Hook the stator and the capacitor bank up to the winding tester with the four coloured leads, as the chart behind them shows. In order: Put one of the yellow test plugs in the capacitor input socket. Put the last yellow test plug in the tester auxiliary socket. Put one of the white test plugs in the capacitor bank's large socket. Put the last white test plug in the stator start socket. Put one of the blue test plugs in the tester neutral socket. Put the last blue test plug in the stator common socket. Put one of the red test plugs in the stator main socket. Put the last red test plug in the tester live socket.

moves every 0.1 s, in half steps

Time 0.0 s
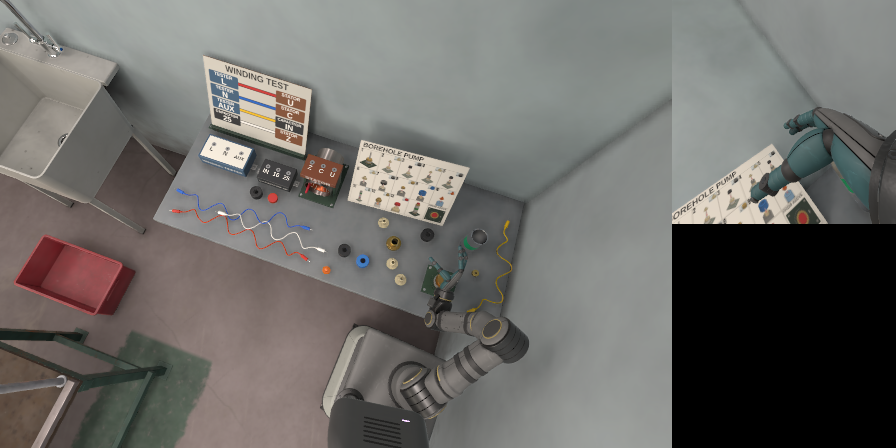C572 R594796321467491594589465528080t513490603i518589604m503590605e607738254

hold
Rm500499500
Ri498500500m500484499
Ri496500500m500463488
Ri496500500m501453468
Ri497500500m502465463
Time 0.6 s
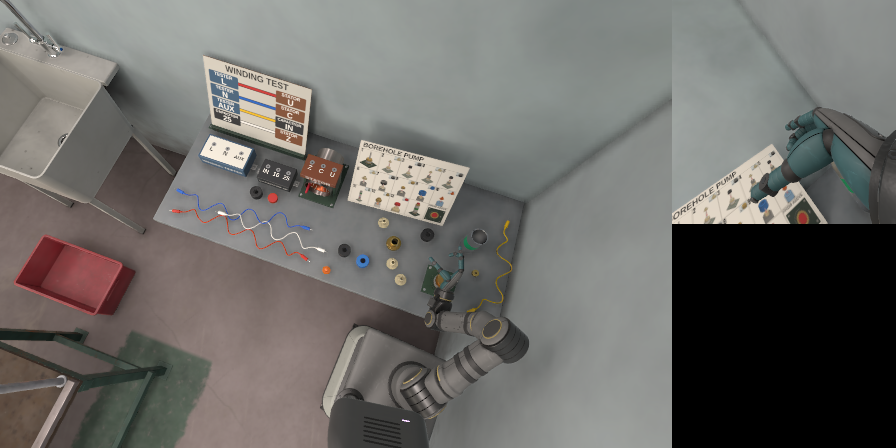C572 R594796321467491594589465528064t513490603i514589604m504544584e607738254

Rm501485473
hold
Rm500499494
hold
R511500504498500500500t500506501i500495501
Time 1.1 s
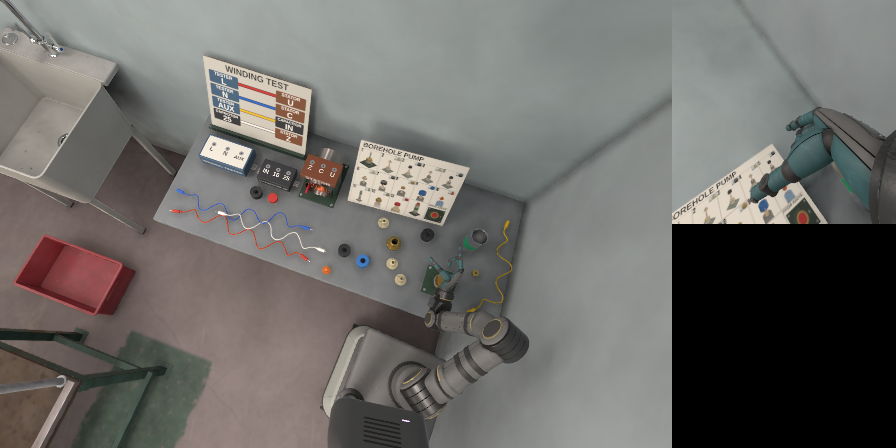C572 R594796321467491594589465528060t513490603i513588604m505536563e607738254

R527498509496500501500t500509500i500490498
R558498517491498502500t500512495i500488493
R586496527487498504500t500513488i500487486
R614500534481498504500t500511487i500489489
R628502535474500507500t500511491i500490494
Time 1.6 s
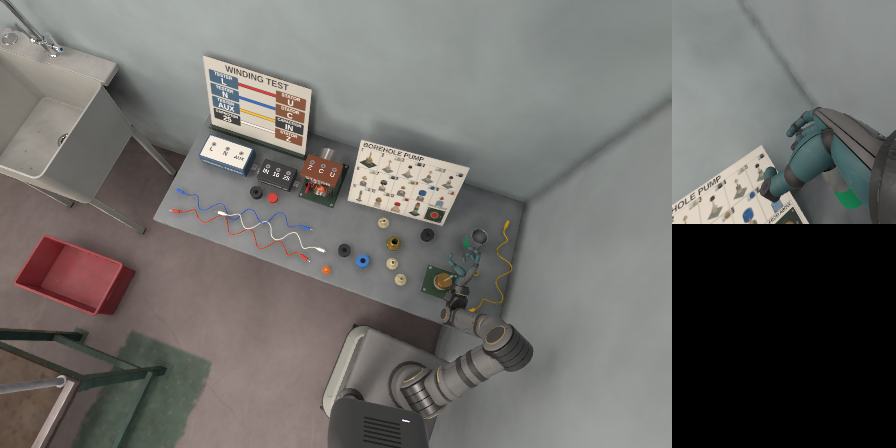C572 R609796325466498594590469532031t513509593i513568592m505536563e607734249

R627508528465504512500t501511496i501490499
R611512517460508517500t501510499i501495500
R588518507458512518500t501504500i501495500
R565522498455512520500
R548526493455514520500t500499500
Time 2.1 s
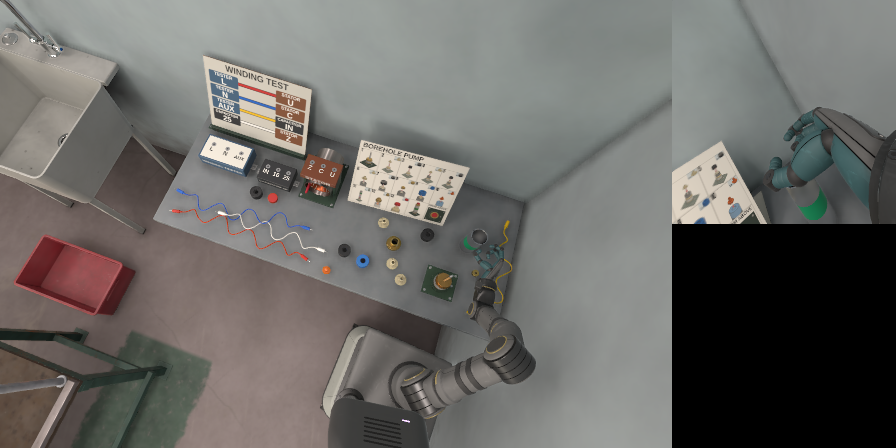C572 R629800328469520593594489533017t514518591i514559592m505536563e603728243

R537526487455514522500t500501500
R528528483457516522500t500503500
R520528479457516522500t500501499i500497499m500500499
R515528476457518520500t500503498i500495498m500500498
R511528476457518520500t500500499i500499500m501500500
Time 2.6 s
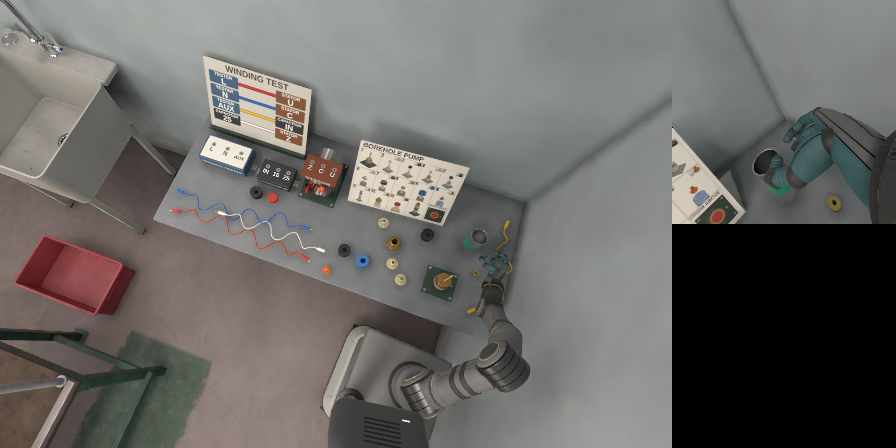C572 R634806324475543587597513522012t514521590i515555590m505536561e597722240

R509526473457518520500t500500501i500502501m500500501
R508526471459518523500t500500501
R506524469459518523500
R504524466459518523500
R502522466459518521500
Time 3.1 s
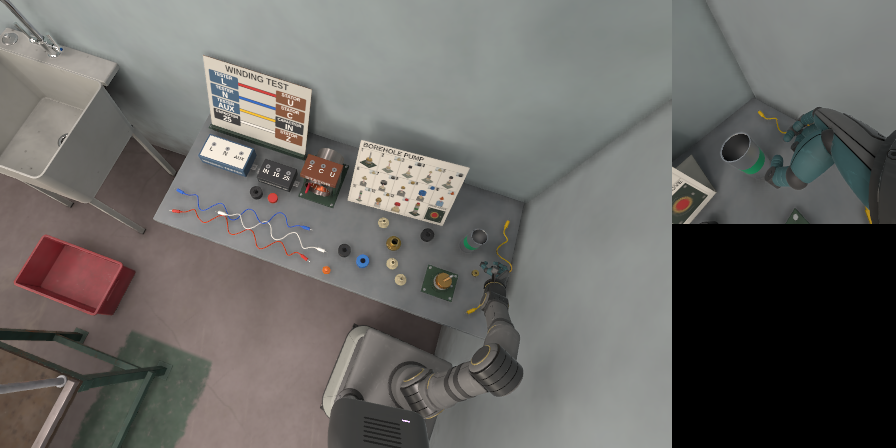C572 R636812317477563574595532503013t514521591i514558592m505536563e591718238

R503520464459518521500
R503518464459518523500
R503516462459518523500
R503514462459520523500
R501514464457520520500
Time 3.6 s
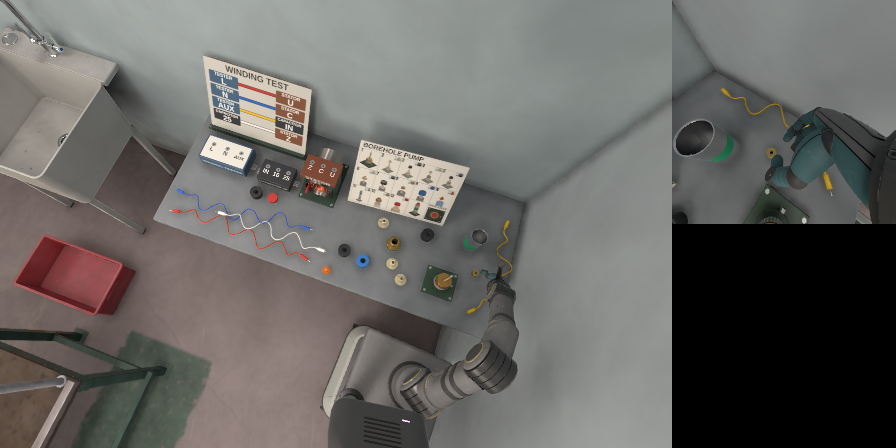C572 R636816309474578558587544479013t514521591i514558592m505536563e587717240

R501512464458520518500
R501514464458520518500
R499512463458520518500
R499512463458522518500
R497512465458522516500
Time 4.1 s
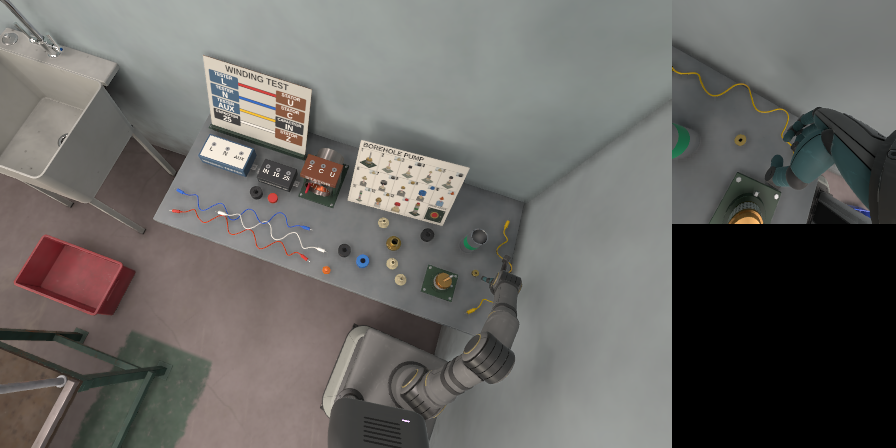C572 R635819301470588537576545454013t514521591i514558592m505536563e588719244

R497510465458522516500
R494510466459522514500
R494510466459522514500
R492512466459522514500
R492512466457522514500e526534534
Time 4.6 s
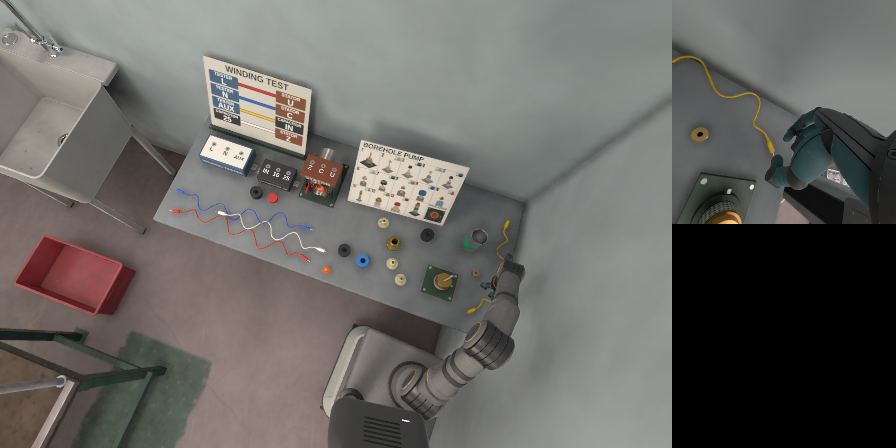C572 R634822293464592515562536430013t514521591i514558592m505536563e591724251

R492512468457522514500
R492514468457522514500
R490516468457522512500
R490520468457522512500
R490528469459522512500
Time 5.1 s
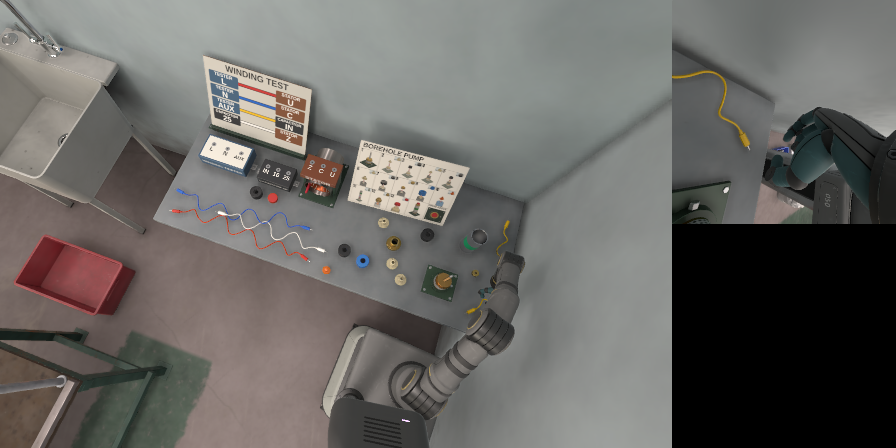C572 R632825285456590493547516413013t514521591i514558592m505536563e596732258

R491538472461520513500
R492542476466516510500
R494540480474512507500
R496528487483508505500
R497516493
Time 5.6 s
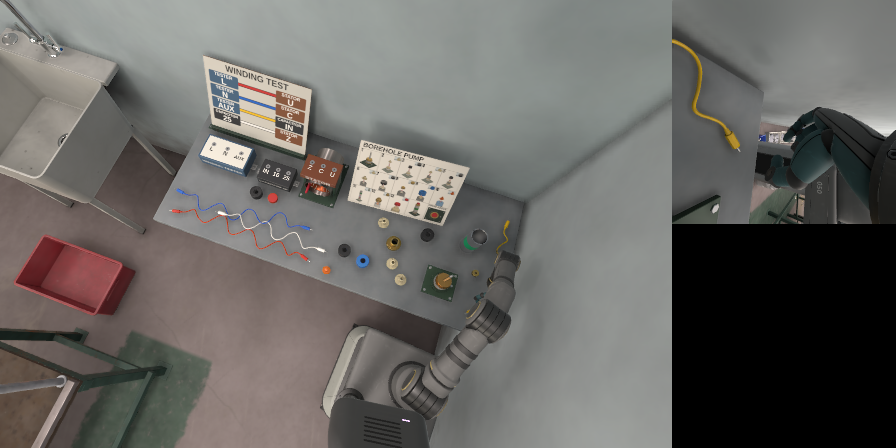C572 R630832281449584480537501407013t514521591i514558592m505536563e601744265

hold
hold
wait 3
R502510500
R504524501500498500500
R504542501
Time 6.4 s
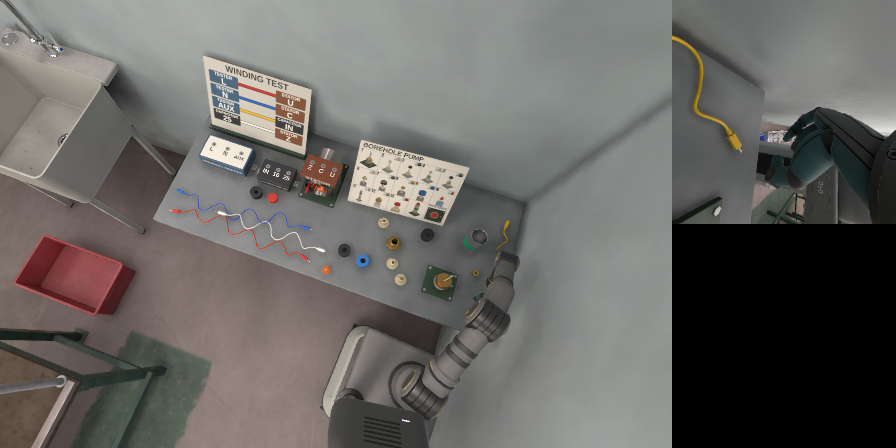C572 R630834280449584480537500407013t514521591i514558592m505536563e601746266

R506552501500496500500
R504552503500496500500
R504544501500496500500
R502528500
R502514500
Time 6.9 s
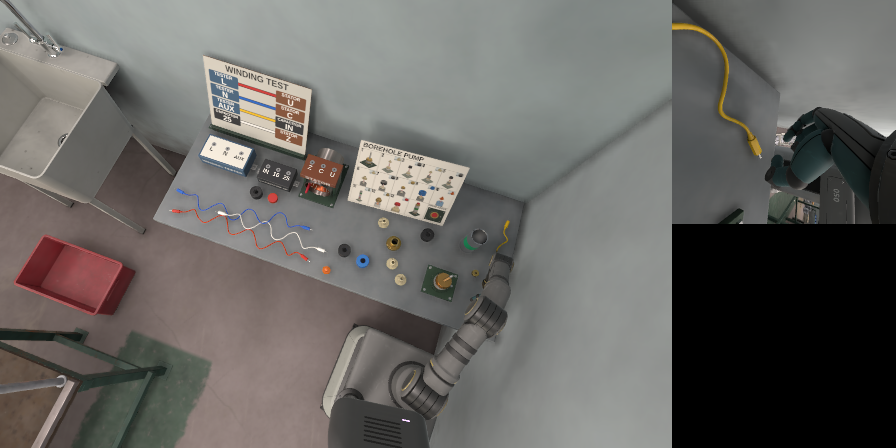C572 R631844281449584478539500408013t514521591i514558592m505536563e603753268

hold
hold
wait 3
R500510498
R500522498
R500538498
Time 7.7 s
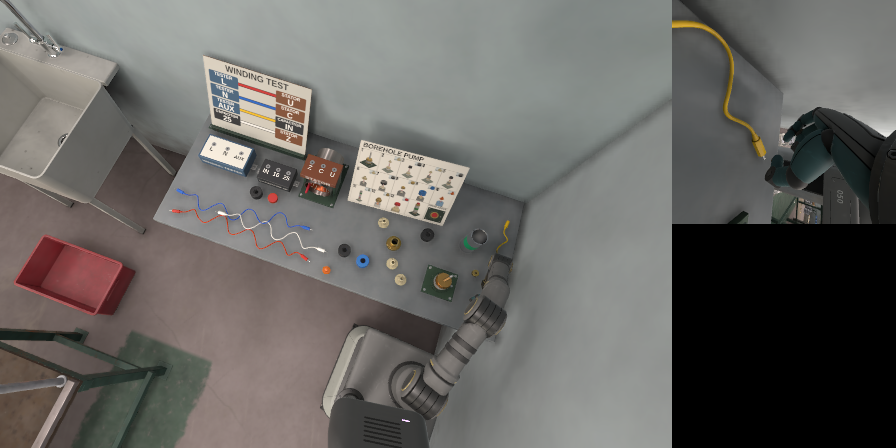C572 R631846281450584478540500408013t514521591i514558592m505536563e603754269

R500546498
R500544498500502500500
R500536498
R500526500
R500520500
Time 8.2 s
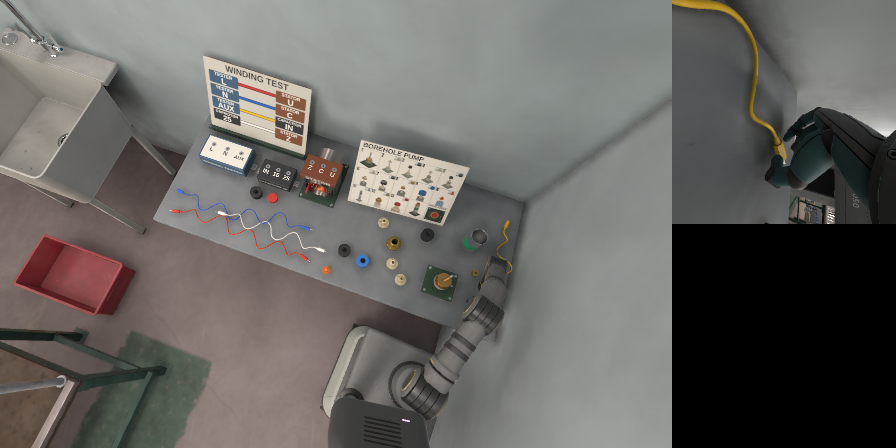C572 R631854280449584479539500408013t514521591i514558592m505536563e604760270

R500514500
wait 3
Rt501499501i500500501
hold
hold
R500504500
R502502500t501502501i500498501
Rt501505501i500496501
Rt501505500
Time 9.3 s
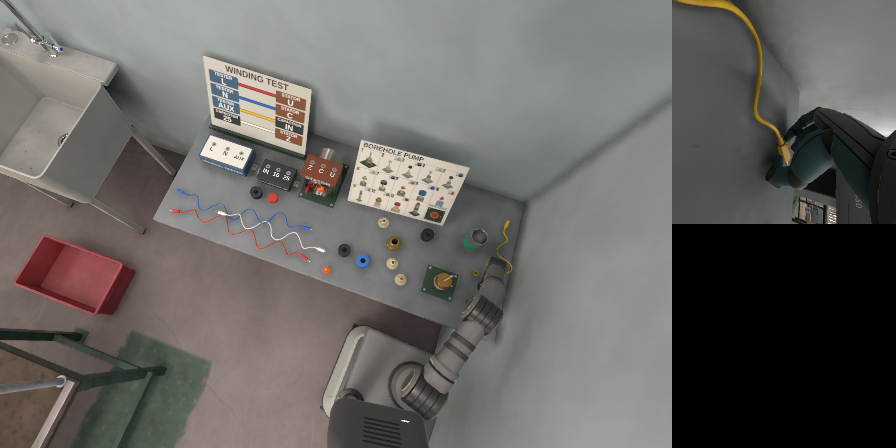C572 R631854280450584479539500408012t514523591i514557592m505536563e604761270

R500502502i501495500
Ri501495500
Ri501495500
Rt500501500i500495500
Rt500502500i500495500
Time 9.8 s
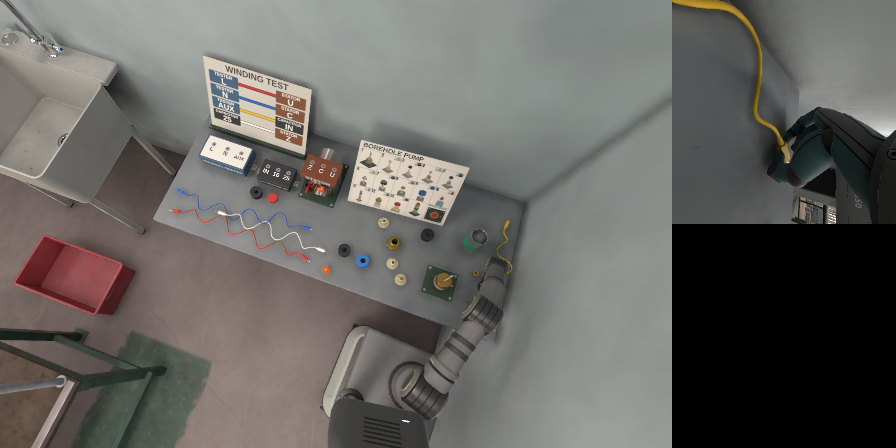C572 R631854280450584479539500408005t514527590i515552591m505536563e604761270

Rt500502500i500495500
Rt500502500i500497500
Rt501502498i501497498m500500499
Rt501506496i501492496m500500497
Rt501510494i502489494
Rm500500497
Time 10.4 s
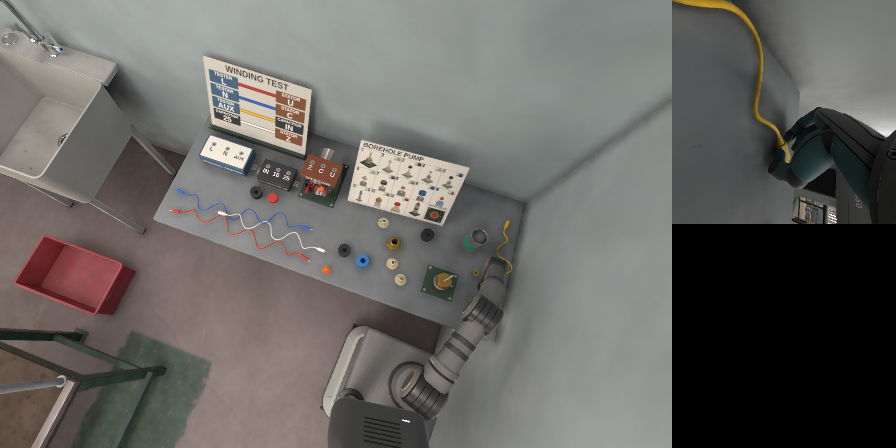C572 R631855281450584479539500408002t515528589i515549591m505536560e604761270

Rt501511496i502489495m500500497
hold
Rm500500497
Rt501510495i502489494
hold
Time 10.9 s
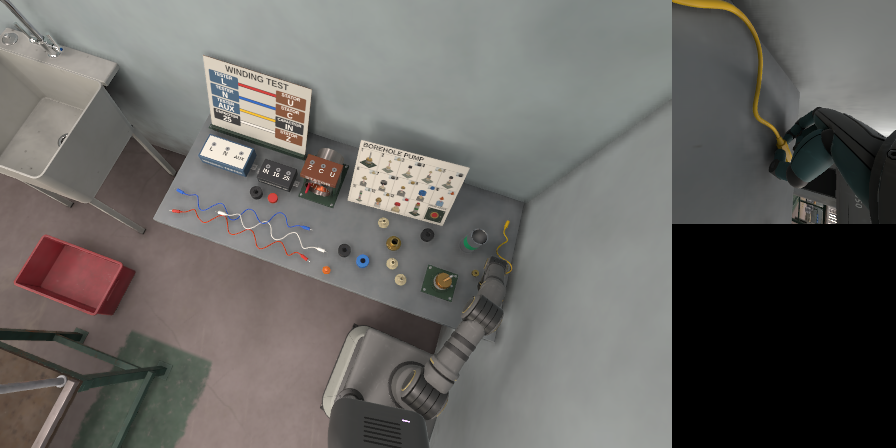C572 R631855281450584479539500408001t515529589i515549591m505536556e604761270

R500494500m500500498
R500478500
R498448502502498498500e496456489
R495416507505496497500t501506497i502492496m500501499e487428481
R489388514509494496500t501503499i501495498
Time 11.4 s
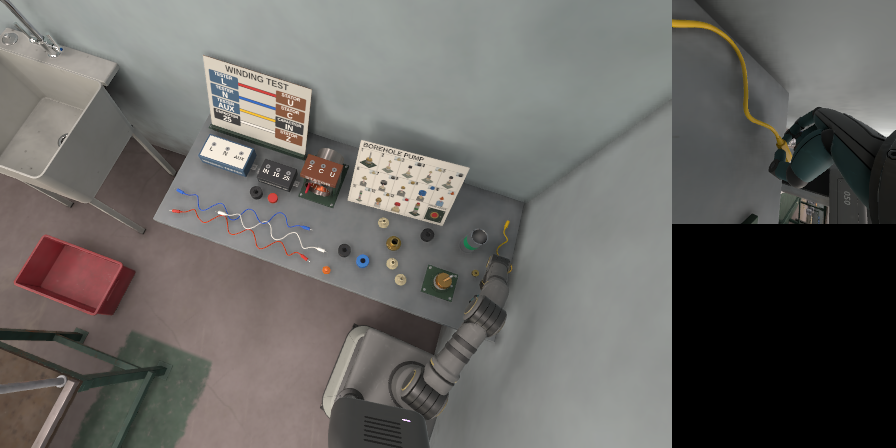C572 R630846281451585480540501408001t515529590i516549591m505537554e603755269

R484372521514492492500t501504498i501494497m500501499
R482362529520490492500t501506497i501493496
R483360533523488488500t501508497i501491496
R487358536525488488500t501509496i501490495
R491360537527488487500t501510495i501489494
